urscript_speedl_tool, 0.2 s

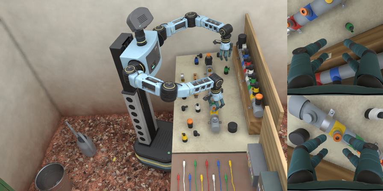R 221 1253 1170, 0 100 3, -45 -2 89, 35, tips 19 -25 131, 19 25 131, -19 26 131, -19 -26 131. L 369 1167 1553, 0 100 0, 55 0 83, 34, tips 19 25 131, 19 -26 131, -19 -25 131, -19 25 131. Base. Camera 1380, -14 67 73, 98 20 0

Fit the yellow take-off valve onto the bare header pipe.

speedl(in_tool([0.246, -0.003, -0.046, 0.01, 0.00, -1.35]), a=5) # right
rq_move(176) # right
set_thumb([0.000, 0.000, 0.000]) # right
set_index([0.000, 0.000, 0.000]) # right
set_middle([0.000, 0.000, 0.000]) # right
set_ring([0.000, 0.000, 0.000]) # right
speedl(in_tool([0.000, 0.000, 0.000, 0.00, 0.00, 0.00]), a=5) # left
rq_move(176) # left
set_thumb([0.000, 0.000, 0.000]) # left
set_index([0.000, 0.000, 0.000]) # left
set_middle([0.000, 0.000, 0.000]) # left
set_ring([0.000, 0.000, 0.000]) # left
set_base([0.000, 0.000, 0.00])
